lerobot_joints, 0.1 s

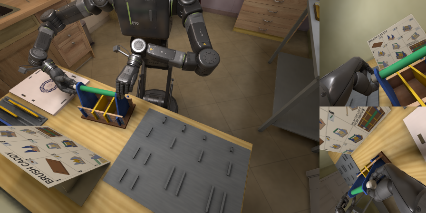R joints 40 69 -47 96 124 -55 87, 463 -247 178, 9 100 1, 35 -2 -94, 21, tips 15 28 124, 21 64 126, 4 64 125, -12 59 121, -28 61 110. L joints 68 26 -81 121 10 -86 86, 476 -9 186, 41 -17 -90, -90 6 -42, 14, tips 15 -25 124, 15 -64 125, 7 -45 63, -10 -43 56, -22 -42 51. Torso joints 347. Base. Camera 868 255 720, -56 -12 -82, -19 98 -1
{"right_j1.pos": 39.8, "right_j2.pos": 69.1, "right_j3.pos": -46.6, "right_j4.pos": 95.8, "right_j5.pos": 124.0, "right_j6.pos": -55.1, "right_j7.pos": 87.2, "right_grip.pos": 22, "right_thumb_x.pos": 14.8, "right_thumb_y.pos": 27.9, "right_thumb_z.pos": 124.2, "right_index_x.pos": 21.3, "right_index_y.pos": 64.0, "right_index_z.pos": 125.6, "right_middle_x.pos": 4.1, "right_middle_y.pos": 63.8, "right_middle_z.pos": 124.9, "right_ring_x.pos": -12.3, "right_ring_y.pos": 58.8, "right_ring_z.pos": 121.2, "right_little_x.pos": -28.0, "right_little_y.pos": 60.7, "right_little_z.pos": 109.5, "left_j1.pos": 67.7, "left_j2.pos": 25.8, "left_j3.pos": -80.9, "left_j4.pos": 120.7, "left_j5.pos": 10.4, "left_j6.pos": -85.9, "left_j7.pos": 85.9, "left_grip.pos": 15, "left_thumb_x.pos": 15.0, "left_thumb_y.pos": -25.0, "left_thumb_z.pos": 124.2, "left_index_x.pos": 15.0, "left_index_y.pos": -63.8, "left_index_z.pos": 125.4, "left_middle_x.pos": 6.6, "left_middle_y.pos": -44.9, "left_middle_z.pos": 62.6, "left_ring_x.pos": -10.0, "left_ring_y.pos": -43.1, "left_ring_z.pos": 55.8, "left_little_x.pos": -22.0, "left_little_y.pos": -41.5, "left_little_z.pos": 50.7, "t1.pos": 346.7, "forward.pos": 0.0, "left.pos": 0.0, "turn_left.pos": 0.0}

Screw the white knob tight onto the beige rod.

{"right_j1.pos": 43.2, "right_j2.pos": 67.2, "right_j3.pos": -48.2, "right_j4.pos": 92.8, "right_j5.pos": 123.8, "right_j6.pos": -61.8, "right_j7.pos": 93.8, "right_grip.pos": 6, "right_thumb_x.pos": 18.5, "right_thumb_y.pos": 54.8, "right_thumb_z.pos": 114.5, "right_index_x.pos": 20.2, "right_index_y.pos": 46.8, "right_index_z.pos": 119.7, "right_middle_x.pos": 4.0, "right_middle_y.pos": 57.6, "right_middle_z.pos": 122.6, "right_ring_x.pos": -12.3, "right_ring_y.pos": 59.4, "right_ring_z.pos": 121.2, "right_little_x.pos": -27.8, "right_little_y.pos": 61.3, "right_little_z.pos": 109.5, "left_j1.pos": 67.8, "left_j2.pos": 25.8, "left_j3.pos": -80.9, "left_j4.pos": 120.7, "left_j5.pos": 10.4, "left_j6.pos": -85.8, "left_j7.pos": 85.8, "left_grip.pos": 0, "left_thumb_x.pos": 16.3, "left_thumb_y.pos": -45.3, "left_thumb_z.pos": 118.6, "left_index_x.pos": 18.2, "left_index_y.pos": -42.9, "left_index_z.pos": 117.7, "left_middle_x.pos": 6.6, "left_middle_y.pos": -45.0, "left_middle_z.pos": 62.5, "left_ring_x.pos": -10.2, "left_ring_y.pos": -43.3, "left_ring_z.pos": 55.7, "left_little_x.pos": -21.7, "left_little_y.pos": -41.5, "left_little_z.pos": 50.6, "t1.pos": 346.6, "forward.pos": 0.0, "left.pos": 0.0, "turn_left.pos": 0.0}
